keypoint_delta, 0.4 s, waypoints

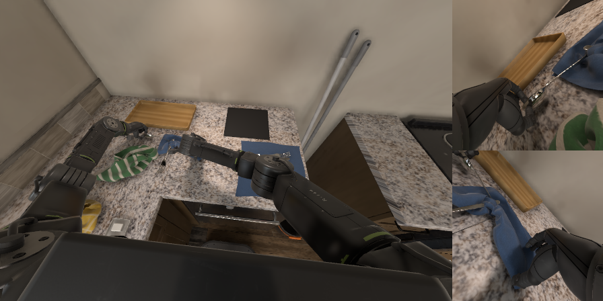R -142 596 419, 0 100 0, -3 0 100, 58, tips 13 6 105, 18 75 106, 3 77 105, -10 78 102, -24 79 90. L -426 601 521, 2 100 7, -31 8 -95, 0, tips 15 -33 90, 16 -45 91, 6 -38 53, -8 -36 47, -18 -35 43. Base. Head 6 54. Camera 1540, 0 81 58, 100 0 0

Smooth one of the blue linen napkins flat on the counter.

R501515499499500496500499508t500495500i500503500m500501500r500500500l500499501 L500499500500501495503500504t502495497i501506496m500500500r500500500l501501500 B500500500 E499500
